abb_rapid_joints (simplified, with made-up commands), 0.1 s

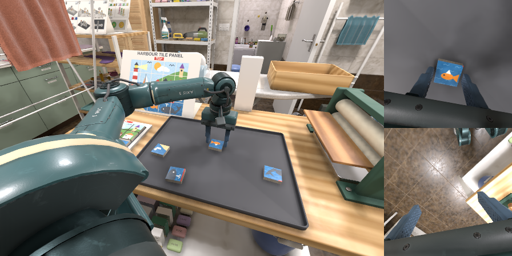R joints -13 131 37 94 -48 103 -153, 380 -338 1098, 0 0 -100, 0 100 0, 110. L joints 85 65 -81 99 -92 94 -119, 460 352 829, 0 0 -100, -47 88 0, 54. Torso joints 249. Base. Head 49 34. Camera 88 67 1196, 55 62 -56, 75 -66 0
T_ROB_R: MoveAbsJ [-13.2,131.1,36.8,93.6,-47.9,102.5,-153.2], v10, fine, tool0;
T_ROB_R: g_MoveTo 110.0;
T_ROB_L: MoveAbsJ [85.0,64.9,-81.3,98.7,-91.6,94.2,-118.6], v10, fine, tool0;
T_ROB_L: g_MoveTo 54.1;
Set_torso [249.1];
Set_base [0.0,0.0,0.0];
Set_head [48.6,33.9];

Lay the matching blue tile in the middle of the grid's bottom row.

T_ROB_L: MoveAbsJ [84.4,64.9,-81.5,98.7,-91.9,93.4,-118.7], v60, fine, tool0;
